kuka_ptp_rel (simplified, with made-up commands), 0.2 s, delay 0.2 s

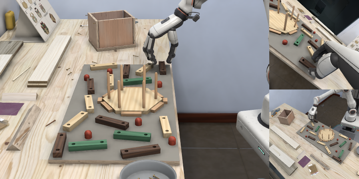R joints 70 17 103 29 59 -106, 371 -482 62, 1 0 -100, 99 -11 1, 40, tips 21 36 177, 30 97 178, 6 97 178, -18 98 173, -39 101 155. Torso joints 326. Base. Camera 829 1246 736, -18 -89 -42, -98 20 -1

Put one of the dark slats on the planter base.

PTP_REL {A1 -0.04, A2 0.69, A3 0.55, A4 1.05, A5 -1.07, A6 -0.77}
GRIP(32.5)
SET_thumb({thumb_x -0.4, thumb_y 6.9, thumb_z 0.8})
SET_index({index_x 0.0, index_y -4.2, index_z 0.0})
SET_middle({middle_x 0.0, middle_y -5.6, middle_z 0.3})
SET_ring({ring_x 0.0, ring_y -6.1, ring_z 0.0})
SET_little({little_x -0.1, little_y -6.5, little_z 0.2})
